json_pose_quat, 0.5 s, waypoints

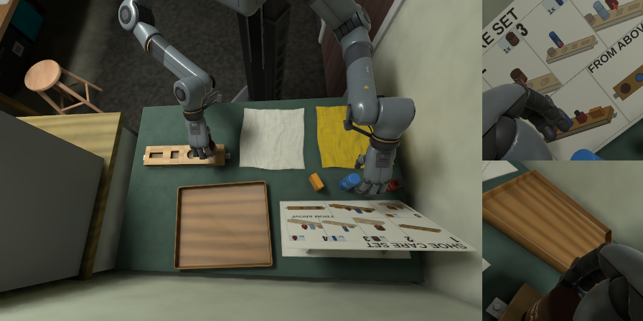R 486 212 91, -1 0 -100, 79 62 0, 41, tips 16 18 123, 26 76 125, 6 75 124, -15 70 121. L 289 680 141, 0 0 -100, -79 -61 0, 56, tips 17 -11 123, 27 -82 125, 6 -83 124, -16 -83 121. Base. Camera 593 567 827, -18 -29 -94, -63 77 -12
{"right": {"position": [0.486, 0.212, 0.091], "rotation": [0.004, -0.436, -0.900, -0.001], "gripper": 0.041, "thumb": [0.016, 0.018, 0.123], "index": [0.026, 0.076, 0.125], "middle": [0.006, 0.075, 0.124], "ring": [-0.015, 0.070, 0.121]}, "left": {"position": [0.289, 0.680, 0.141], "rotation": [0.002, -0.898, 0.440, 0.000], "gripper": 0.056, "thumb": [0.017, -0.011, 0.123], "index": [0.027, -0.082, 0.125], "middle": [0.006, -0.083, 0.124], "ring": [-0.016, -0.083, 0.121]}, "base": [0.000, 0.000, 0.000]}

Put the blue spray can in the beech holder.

{"right": {"position": [0.497, 0.215, 0.082], "rotation": [0.002, -0.437, -0.900, -0.002], "gripper": 0.026, "thumb": [0.018, 0.035, 0.120], "index": [0.025, 0.064, 0.123], "middle": [0.006, 0.070, 0.123], "ring": [-0.015, 0.071, 0.121]}, "left": {"position": [0.288, 0.679, 0.140], "thumb": [0.016, -0.011, 0.123], "middle": [0.006, -0.084, 0.124]}}
